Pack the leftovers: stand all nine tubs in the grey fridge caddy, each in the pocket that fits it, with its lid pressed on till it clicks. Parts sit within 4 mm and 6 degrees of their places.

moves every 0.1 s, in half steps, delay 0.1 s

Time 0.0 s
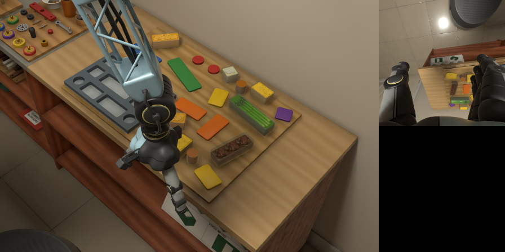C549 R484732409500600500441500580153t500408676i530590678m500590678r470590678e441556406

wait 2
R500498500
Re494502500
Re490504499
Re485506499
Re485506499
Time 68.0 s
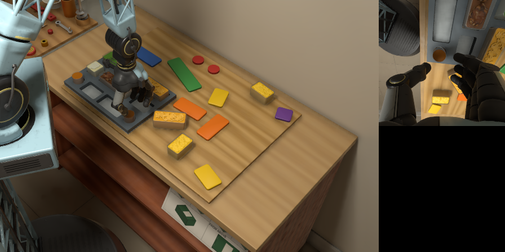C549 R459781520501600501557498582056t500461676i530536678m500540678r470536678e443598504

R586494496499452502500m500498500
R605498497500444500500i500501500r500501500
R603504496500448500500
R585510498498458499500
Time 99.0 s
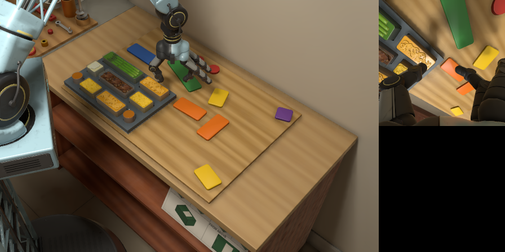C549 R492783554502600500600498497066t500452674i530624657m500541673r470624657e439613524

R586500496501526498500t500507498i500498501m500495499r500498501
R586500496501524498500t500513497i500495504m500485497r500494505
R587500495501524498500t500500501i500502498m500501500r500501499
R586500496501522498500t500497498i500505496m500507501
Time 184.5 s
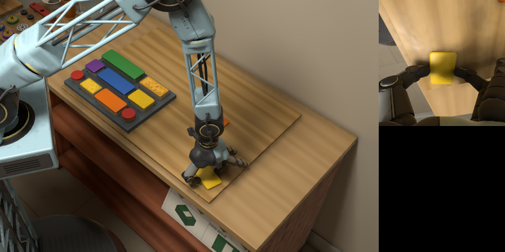C549 R519805463502600501585497552051t500461664i530620661m500535663r470622660e491624459

Rt500502499i500494505m500493495r500496504
Ri500495504r500495504
Rt500501499i500504497m500494496r500502498
Rt500501501i500504497m500494498r500503497
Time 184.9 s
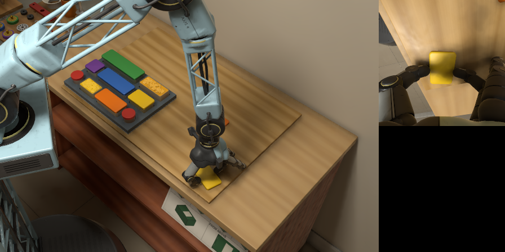C549 R519806463502600501585498552050t500461662i530615665m500535660r470617664e491624460

Rr500504497
Ri500502498m500495499r500505495
Ri500502498r500505495
Rt500501501r500502498
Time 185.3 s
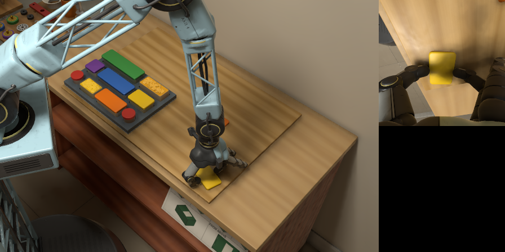C549 R519806463502600501585498552051t500460662i530618662m500534660r470622660e491624460

Ri500502498r500502498
hold
Ri500502498
Ri500503498m500496499r500502498
Rt500500501i500503498
Rr500502498
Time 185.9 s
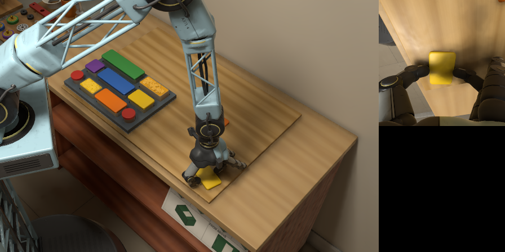C549 R519806463502600501585498552051t500460662i530616664m500534660r470618663e491624460

Ri500502498r500502498
Ri500502498
R500500500r500503498
R500488500i500502498r500503498
R500464500
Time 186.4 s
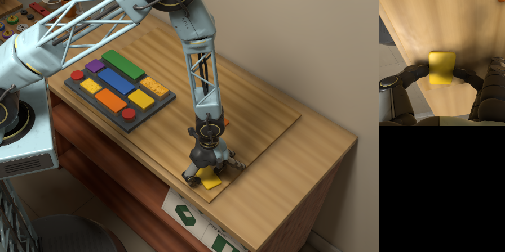C549 R519805463502600501585497552051t500459662i530615665m500534660r470617664e490623459

R498436499i500503498r500502498
R497410501i500503498m500498500
R491400507
R469416527r500502498
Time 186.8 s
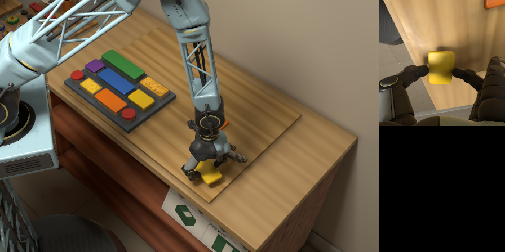C549 R519794463503600501585497552051t500459663i530615665m500533660r470617664e484614459

R447446549499498502500i500502498
R425476569499496504500
R412494581499494502500
R402500586499494502500
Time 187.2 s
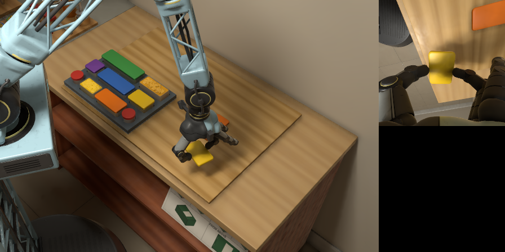C549 R507782474502600501584497553051t500459663i530617663m500533661r470614666e470602468

R401502588499492502500
R403500589499492502500
R403502589499492502500
R401500588501492503500
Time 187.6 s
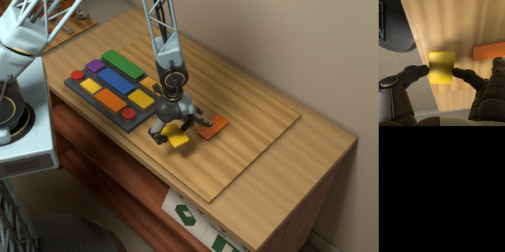C549 R490782489502600501582498557051t500459663i530618663m500533661r470614666e464600480

R402500586501492503500
R402500586501490503500
R404500587499490502500
R404500587499490502500
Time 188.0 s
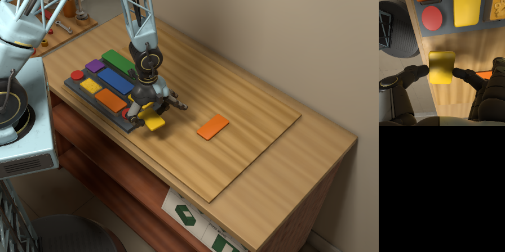C549 R468782509501600501578499563051t500459663i530618663m500533661r470614666e449599499

R407500584500492500500
R407500582502492501500
R407500584501492503500
R407500584499492502500e419504554
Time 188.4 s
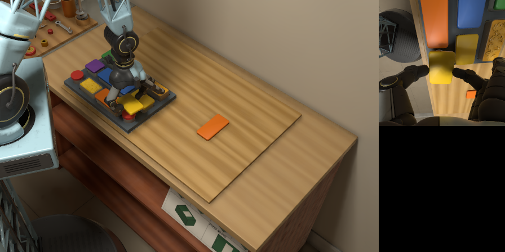C549 R451782524501600500575499566051t500459663i530618663m500533661r470614666e436599510

R407500584499492502500
R406500581500492500500
R407500582502494501500
R408504580502494501500
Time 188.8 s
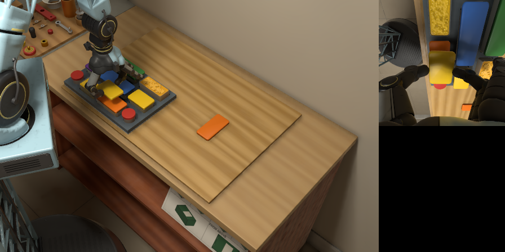C549 R433782540500600500571500570051t500459663i530618663m500533661r470614666e419600520

R413510578499496502500
R432524561499496502500
R456540540
R482538515
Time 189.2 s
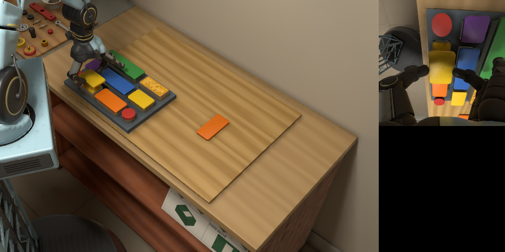C549 R414785557500600499568501573051t500459663i530618663m500533661r470614666e402605531

R496520505
hold
hold
hold
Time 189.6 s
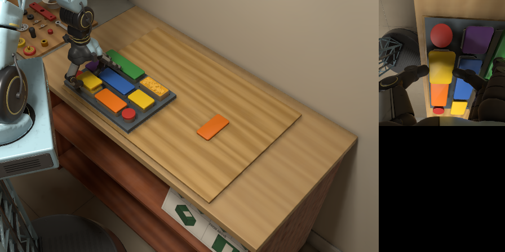C549 R413789558500600500568500573051t500459663i530618663m500533661r470614666e402608533

hold
hold
hold
R503512499496498499500
R503522497492498497500
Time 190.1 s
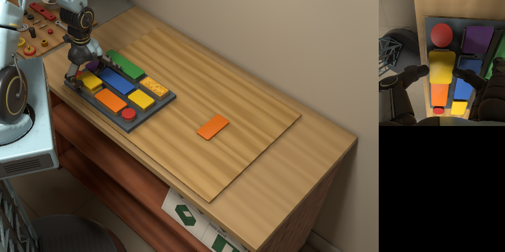C549 R413789558500600500568500573051t500459663i530618663m500533661r470614666e402608534

R501524498492498497500
R500516500
R501508496
R501504492
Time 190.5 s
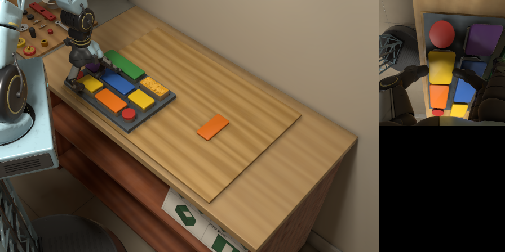C549 R414793557501600496568502574051t500459663i530618663m500533661r470614666e400612537

R500502489
R500502489503500499500i500506495r500503498
R501502492504500499500t500501500
R500502494504500499500i500506495r500503498
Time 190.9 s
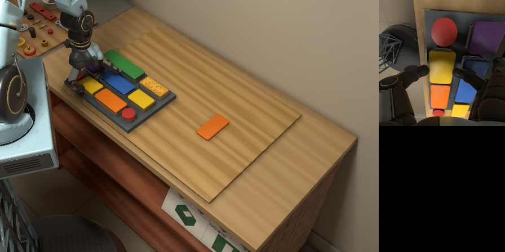C549 R414794556501600497567501574051t500459663i530619662m500534661r470616665e400612537

R499502497506502500500i500504496
R498502499506502500500r500502498
Rr500502498
Rr500502498
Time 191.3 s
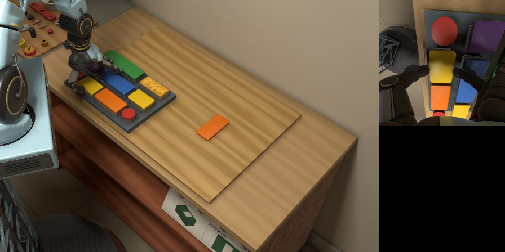C549 R414794556502600501568498574051t500460663i530625656m500534661r470618663e403611536

Rr500505496
Rt500501501r500506495
Ri500500501
hold
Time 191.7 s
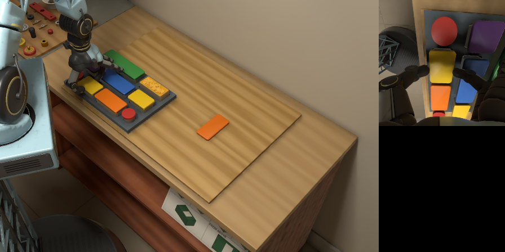C549 R414794556502600501568498574051t500460664i530626655m500534661r470624657e404611536

Rr500502498
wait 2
Rm500499500r500501499
Rm500499500r500501500
R501498498t500499501m500501501
R501494498t500498502m500501502
R500490500t500498503m500502503
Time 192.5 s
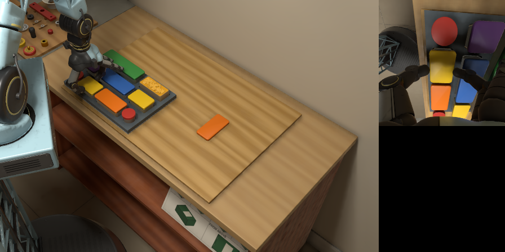C549 R414794556502600501568498574052t500460665i530626656m500535662r470624657e404611536

R500484500t500497504m500504506
R500478500t500496506m500507510
R503472499500498500500t500497504i500499501
R518460491500494500500t500499502
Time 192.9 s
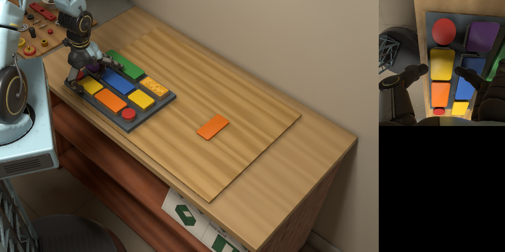C549 R414790556502600501568498574063t500455670i530626656m500541670r470625657e403608534

R541452485500488500500m500501502
R575462473500478500500e546468459
R600480463500470500500e567484466
R612496459500462500500t500500499e580496473
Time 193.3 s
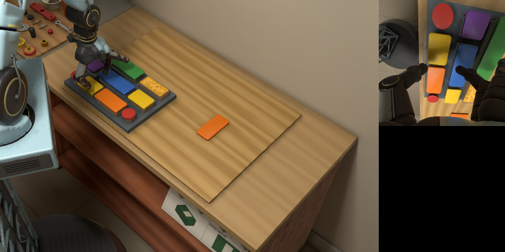C549 R427783551502600502556498583066t500455671i530625657m500544674r470625657e411601525

R612498459500460500500t500499500e587500469
R609498460500456500500e591502464
R609500460500452500500
R611500461500450500500
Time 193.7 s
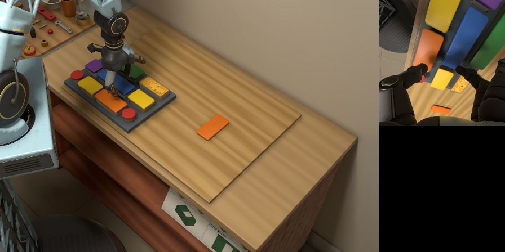C549 R446782544501600502533498594066t500454671i530625657m500544674r470625657e424601520

R612500459501450498500
R609498460501450498500
R610500458500448500500
R612500459500446500500
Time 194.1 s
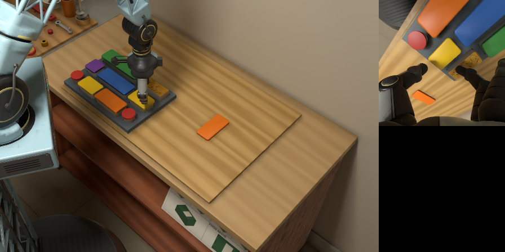C549 R471782535500600502492498600066t500454671i530625657m500544674r470625657e448603506

R619500457500446500500
R619498457501446498500
R622500456501448498500
R624500455500450500500
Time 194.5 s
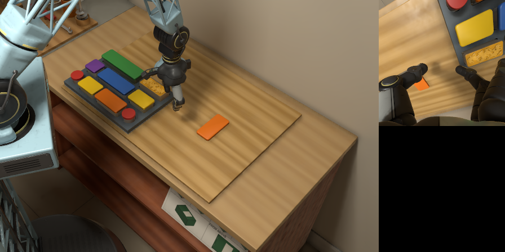C549 R492782528499600502459497591066t500454671i530625657m500544674r470625657e461606495

R624500455500454500500
R620502455500458500500e564532432
R602516464501468498500
R580536473501478498500
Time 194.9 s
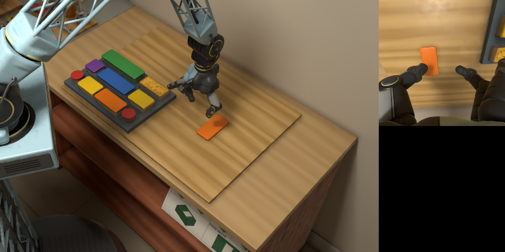C549 R516783519497600502433497574066t500454671i530625657m500544674r470625657e476612480

R548558483500488500500
R525568490500494500500
R508552496
R502524501
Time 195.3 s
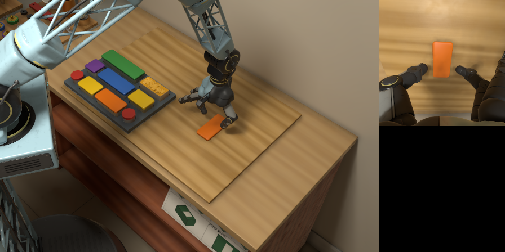C549 R526794515497600501427497568066t500454671i530625657m500544674r470625657e486622476

hold
hold
hold
R499516504
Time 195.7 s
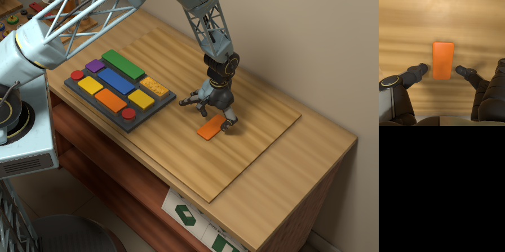C549 R526796515497600502427497568066t500454671i530625657m500544674r470625657e487625477

R498530506
R498534506
R499524502
R498518499
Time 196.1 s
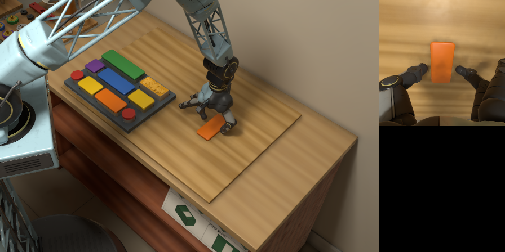C549 R525801516497600501427497568066t500454671i530625657m500544674r470625657e488628479

R500514500
hold
R500502500
R498500499502500501500
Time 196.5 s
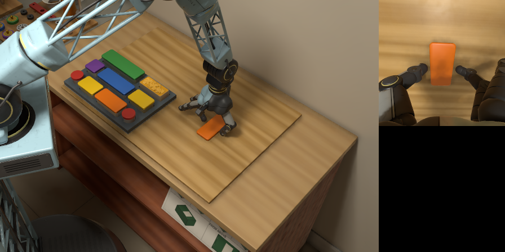C549 R525803516498600502427497568066t500454671i530625657m500544674r470625657e489630480

hold
hold
R500508500t500502497m500498497
R500516500t500506492m500495492
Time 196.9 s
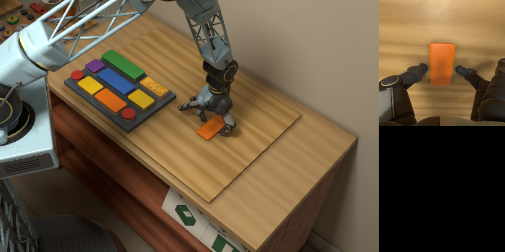C549 R525803516497600502427497568065t500454671i530625657m500543673r470625657e490630479

R500522500t500509487m500492487
R497524501t500512490m500491490
Rm500490494
Rt500505502m500499501
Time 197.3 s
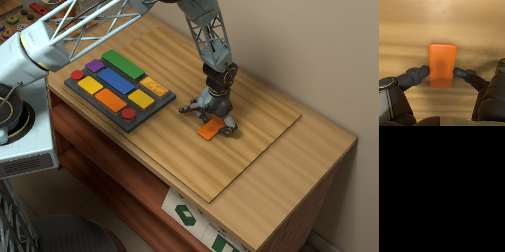C549 R526806516498600502427497568051t500462660i530625657m500536662r470625657e490632480

Rt500498509i500496504m500496501r500496504
Ri500493506m500495501r500493506
Rr500493506
Rt500501501i500495504m500492495
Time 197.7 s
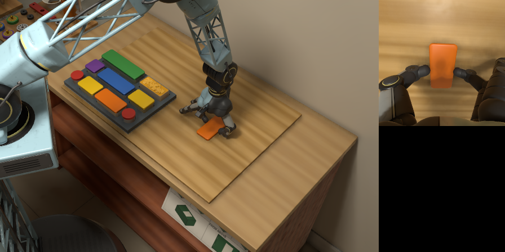C549 R525805516498600502427498568051t500461665i530619662m500535663r470619662e490632480

Rt500502498i500495503r500496503
Rt500501499i500505496r500504497
Ri500506495m500494497
Rm500495498r500504497
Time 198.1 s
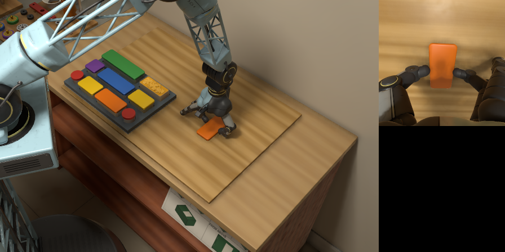C549 R525805516498600501427498568050t500461663i530619662m500534660r470619662e490632481

R498510499i500503497r500502498
Ri500504496m500495499r500502498
Rt500501501
Rr500503497
